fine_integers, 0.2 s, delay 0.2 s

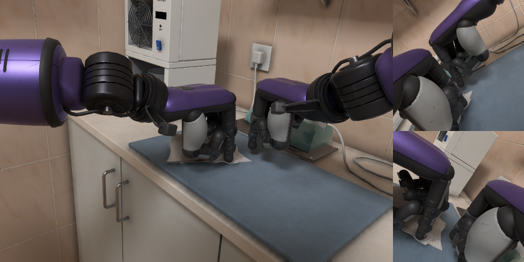R 924 -363 890, 36 21 -91, 87 26 41, 0, tips 37 77 141, 30 82 217, 11 76 130, -17 70 116, -39 68 105. L 869 -290 874, 30 -37 -88, -66 59 -47, 0, tips 37 -77 140, 30 -86 219, 10 -76 130, -18 -70 115, -39 -68 104. Camera 169 -255 1204, 93 5 -37, 8 -99 7
92372,-36304,89022,17128,23534,5863,0,3692,7656,14059,3039,8181,21730,1083,7605,13024,-1746,7027,11594,-3876,6820,10458,86897,-29020,87364,-11712,26811,-7094,0,3667,-7730,14028,2971,-8583,21859,1047,-7578,12976,-1792,-6990,11534,-3921,-6760,10427

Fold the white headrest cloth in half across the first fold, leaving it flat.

92346,-36030,88954,17131,23534,5862,0,3692,7683,14047,2935,8447,21855,1032,7610,13021,-1751,7082,11609,-3873,6829,10458,86921,-29062,87302,-11706,26815,-7077,0,3704,-7755,14076,2861,-8658,21865,1045,-7578,12966,-1791,-6992,11524,-3913,-6762,10417
